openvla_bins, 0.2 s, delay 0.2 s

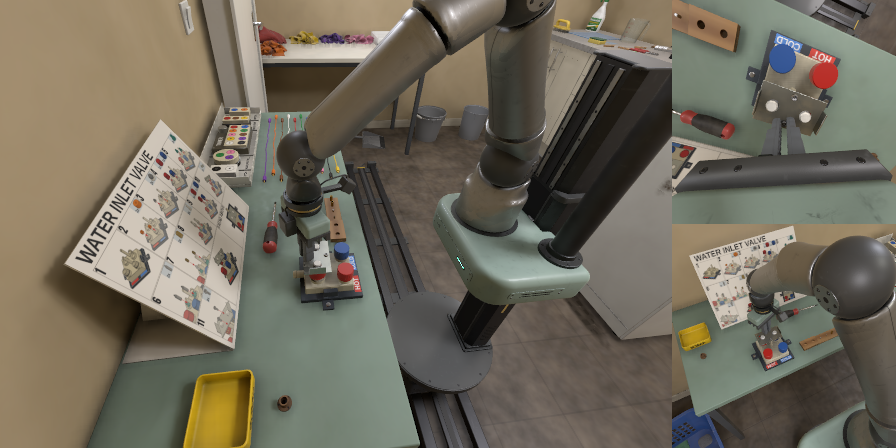R -61 59 634, -3 74 67, 53 58 -62, 7. Base. Camera 1379, 3 -74 -67

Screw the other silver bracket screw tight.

128 128 128 128 128 128 52 128 128 128
